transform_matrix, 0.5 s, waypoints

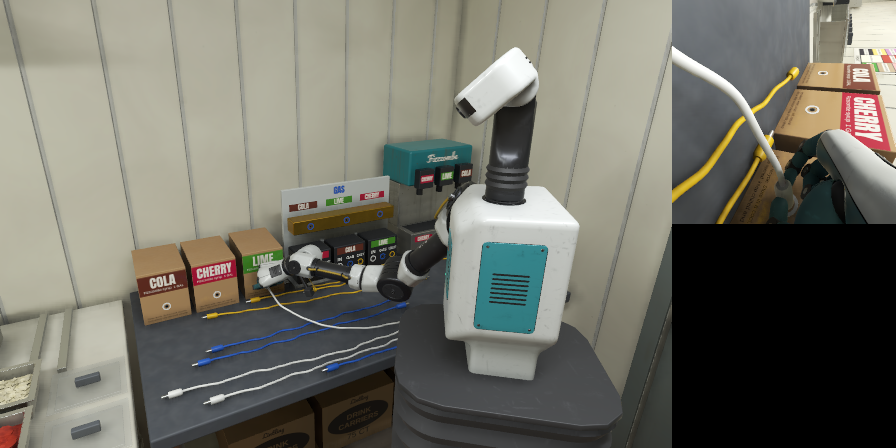R 626 -498 45, 47 -60 -65, 79 62 0, 4, tips 20 33 106, 19 59 107, 7 45 63, -11 43 56, -22 42 51. Base. Camera 134 723 753, 19 -92 -35, -98 -20 0
matrix: -0.405 0.787 0.465 0.626 0.514 0.617 -0.596 -0.498 -0.756 -0.002 -0.654 0.045; gripper: 0.004; thumb: 0.020 0.033 0.106; index: 0.019 0.059 0.107; middle: 0.007 0.045 0.063; ring: -0.011 0.043 0.056; little: -0.022 0.042 0.051
base: 0.000 0.000 0.000

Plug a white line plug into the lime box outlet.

matrix: -0.403 0.788 0.465 0.629 0.510 0.615 -0.601 -0.505 -0.760 -0.005 -0.650 0.046; gripper: 0.000; thumb: 0.019 0.050 0.097; index: 0.022 0.043 0.097; ring: -0.011 0.043 0.055
